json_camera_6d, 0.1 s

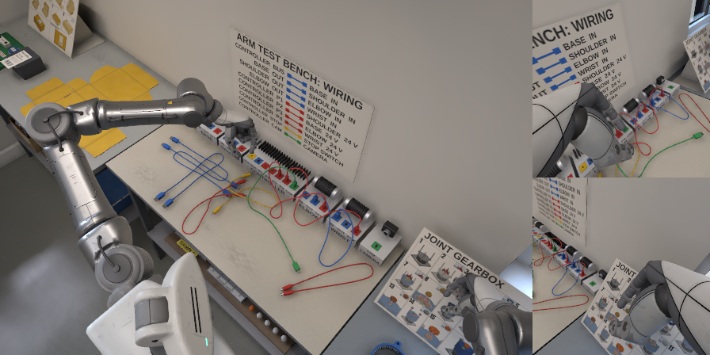R 417 283 964, -33 47 82, 37 -74 57, 11, tips 15 31 134, 16 70 135, 7 47 81, -11 43 71. L -63 -77 1236, 14 82 56, -91 33 -26, 13, tips 15 -30 134, 17 -71 135, 7 -47 80, -11 -44 71. Base. Camera 2058, 0 -61 -79
{"right": {"position": [0.417, 0.283, 0.964], "rotation": [-0.871, -0.487, -0.068, 0.368, -0.737, 0.567], "gripper": 0.011, "thumb": [0.015, 0.031, 0.134], "index": [0.016, 0.070, 0.135], "middle": [0.007, 0.047, 0.081], "ring": [-0.011, 0.043, 0.071]}, "left": {"position": [-0.063, -0.077, 1.236], "rotation": [0.396, 0.470, -0.789, -0.907, 0.333, -0.258], "gripper": 0.013, "thumb": [0.015, -0.030, 0.134], "index": [0.017, -0.071, 0.135], "middle": [0.007, -0.047, 0.080], "ring": [-0.011, -0.044, 0.071]}, "base": [0.000, 0.000, 0.000]}

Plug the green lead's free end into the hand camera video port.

{"right": {"position": [0.416, 0.283, 0.964], "rotation": [-0.871, -0.486, -0.066, 0.368, -0.737, 0.567], "gripper": 0.012, "thumb": [0.015, 0.031, 0.134], "index": [0.016, 0.070, 0.135], "middle": [0.007, 0.047, 0.081], "ring": [-0.011, 0.043, 0.071]}, "left": {"position": [-0.063, -0.077, 1.237], "rotation": [0.396, 0.470, -0.789, -0.907, 0.333, -0.257], "gripper": 0.013, "thumb": [0.016, -0.030, 0.134], "index": [0.016, -0.070, 0.135], "middle": [0.007, -0.047, 0.080], "ring": [-0.011, -0.044, 0.071]}, "base": [0.000, 0.025, 0.000]}
